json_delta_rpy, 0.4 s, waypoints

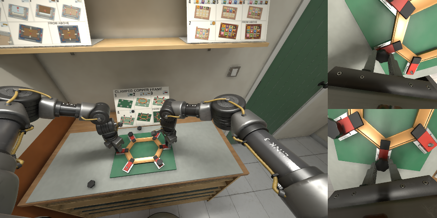R 523 22 69, 0 0 -100, 82 57 0, 30. L 455 323 68, 0 0 -100, -40 -92 0, 30. Base. Camera 135 9 689, 76 8 -65, 10 -99 0

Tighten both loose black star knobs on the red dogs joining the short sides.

{"right": {"position": {"x": 0.0, "y": 1.1, "z": -0.2}, "rotation": {"roll": 0.0, "pitch": 0.0, "yaw": -58.8}, "grip": 0.20}, "left": {"position": {"x": 0.2, "y": 0.1, "z": -0.3}, "rotation": {"roll": 0.0, "pitch": 0.0, "yaw": -58.9}, "grip": 0.21}}
